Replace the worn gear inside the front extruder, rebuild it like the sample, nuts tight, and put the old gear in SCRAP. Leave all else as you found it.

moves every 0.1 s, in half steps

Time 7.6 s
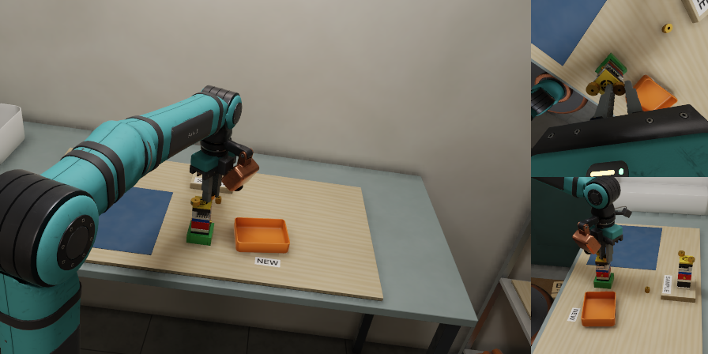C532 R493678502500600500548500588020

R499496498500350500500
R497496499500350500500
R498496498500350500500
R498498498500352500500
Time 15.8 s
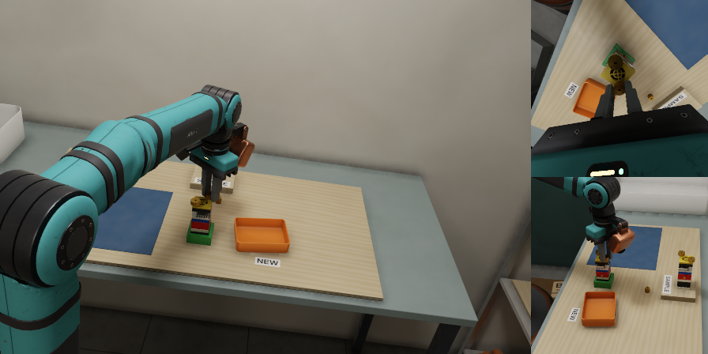C532 R493678502501600500418500557020

R498498497500350500500
R498498496500350500500
R499498496498352500500
R498498498498352500500
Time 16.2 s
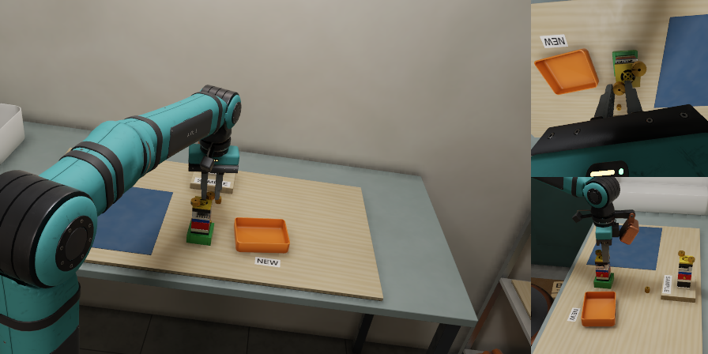C532 R493678502501600501403501477020

R499498498498352500500
R499498497499350502500
R500498497499350502500
R499498498498350501500
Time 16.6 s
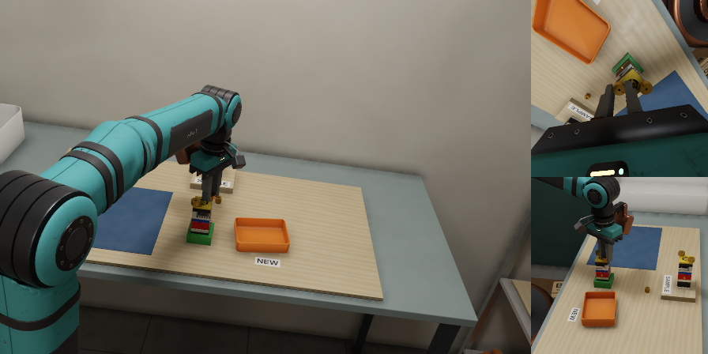C532 R493678502500600501452501412020

R499498498497350499500
R499498498498350501500
R500498498498350500500
R500498498500352500500
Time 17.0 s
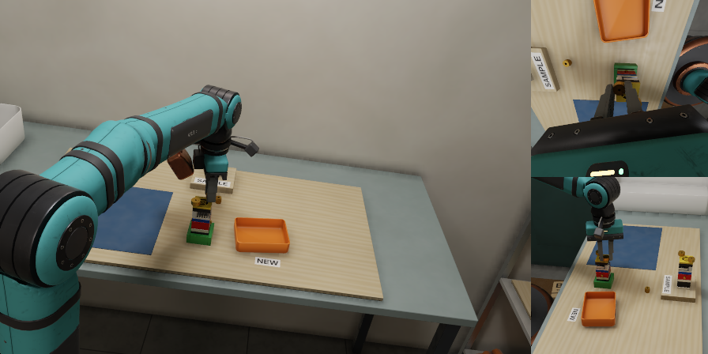C532 R493678502500600500533500406020

R499498497500376500500
R499498497500420500500
hold
hold
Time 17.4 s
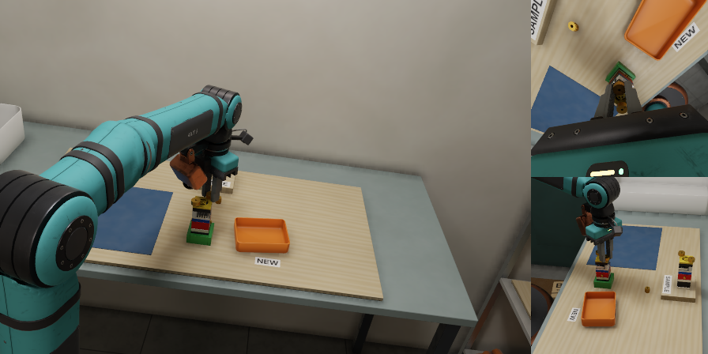C532 R493678502500600500577500436020

hold
hold
R499498498500500500511
hold
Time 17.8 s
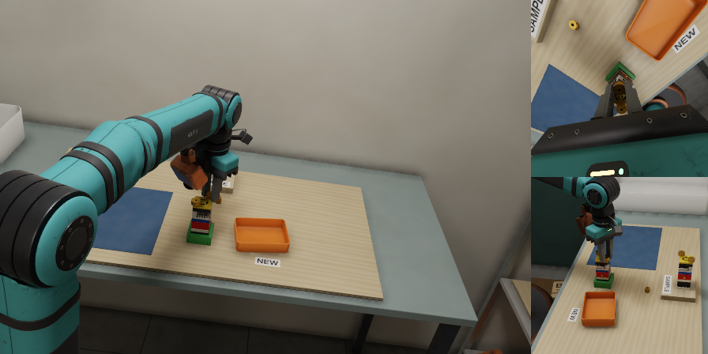C532 R493678502500600500578500437029

hold
hold
R499496498500508500500
R499496498500546500500
R499498498500592500500
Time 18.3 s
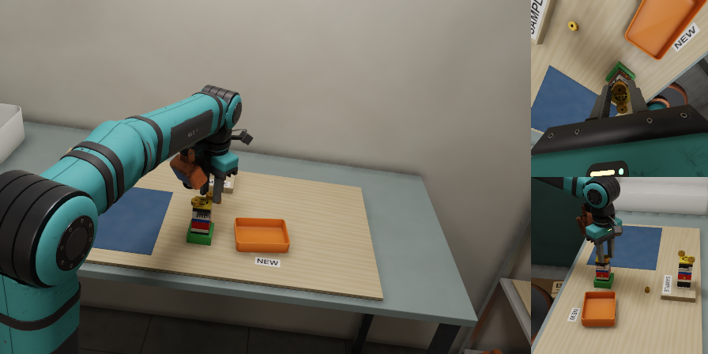C532 R493678502500600500574500433031

R499498499500628500500
R500498497500644500500
R501498498500648500500
R501498498500650500500
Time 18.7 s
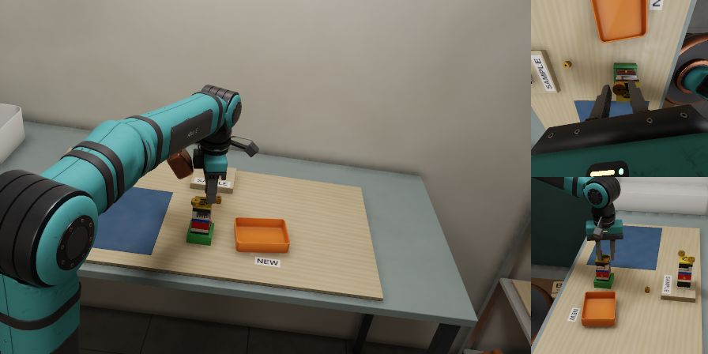C532 R493678502500600500510500400031

R500498498502650500500
R500498498502650500500
R499496498502648499500
R499498498500648500500
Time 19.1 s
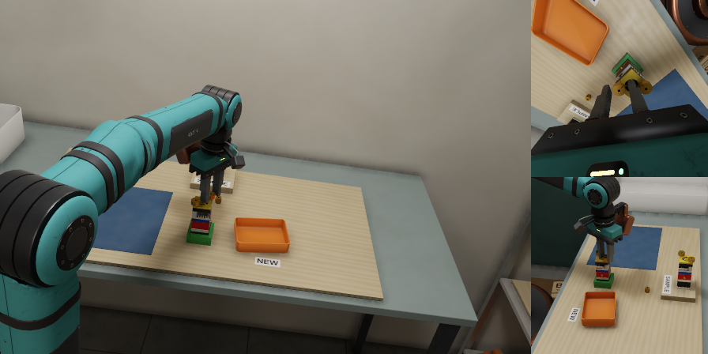C532 R493678502500600500432500426031

R499498499500648500500
R498498499500650500500
R499498497501650498500
R498496498502650498500
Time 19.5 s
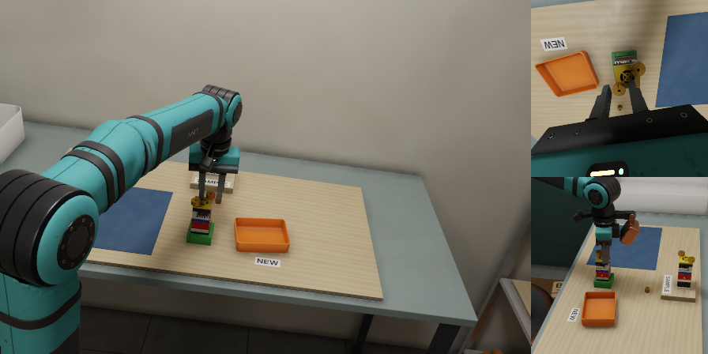C532 R493678502500600500401500490031

R498498498502650500500
R500496498502650500500
R499498498500650500500
R499498498500648500500
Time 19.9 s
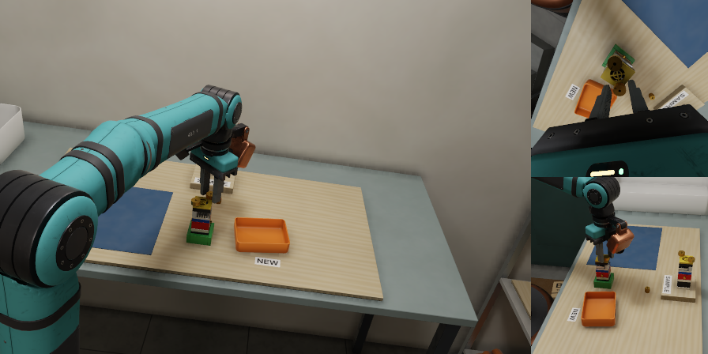C532 R493678502500600500434500575031

R499498499500648500500
R498498499500648500500
R501498498500650500500
R500498498500650500500
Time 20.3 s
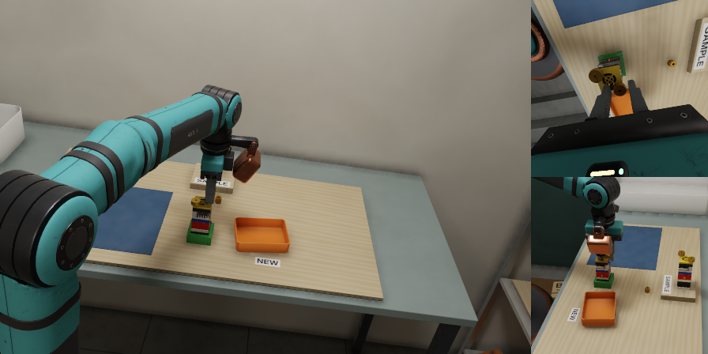C532 R493678502500600500511500599031

R500498498500650500500
R499498498500650500500
R499498498500650500500
R499498499500644500500
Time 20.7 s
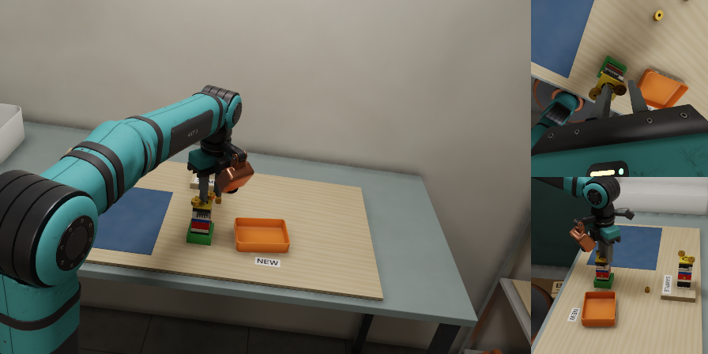C532 R493678502500600500575500567031

R498496499500618500500
R498496499500586500500
R500496498500550500500
hold
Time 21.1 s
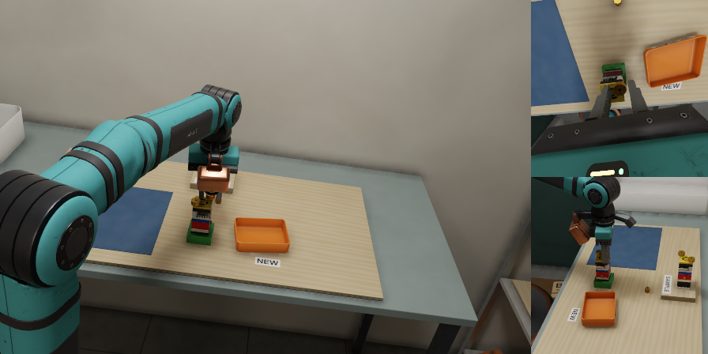C532 R493678502500600500600500506031

R500498498
R498498498500500500470
R498498498500500500500
hold
